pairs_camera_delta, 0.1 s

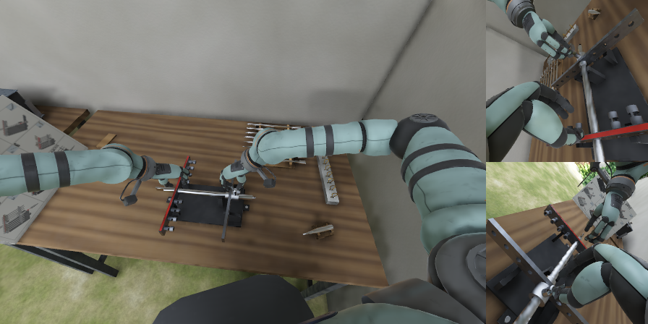R -30 78 609, -1 63 77, -100 -4 2, 14, tips 12 25 104, 17 54 105, 4 48 102. L -206 66 611, -6 47 88, -92 32 -23, 26, tips 12 -20 104, 18 -59 105, 3 -59 105. Base. Camera 648, 1 -65 -76

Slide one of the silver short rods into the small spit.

R: position x=+0 y=+11 z=+9 rotation rx=-1.4 ry=+15.9 rz=+18.8 grip=+12 thumb thumb_x=+1 thumb_y=-1 thumb_z=+0 index index_x=+0 index_y=+0 index_z=+0 middle middle_x=+0 middle_y=+24 middle_z=+9 | L: position x=+0 y=-1 z=+1 rotation rx=-0.1 ry=+0.0 rz=+0.0 grip=+1 thumb thumb_x=+0 thumb_y=-1 thumb_z=+0 middle middle_x=+0 middle_y=+0 middle_z=+0 | base forward=+0 left=+0 turn_left=+0.0
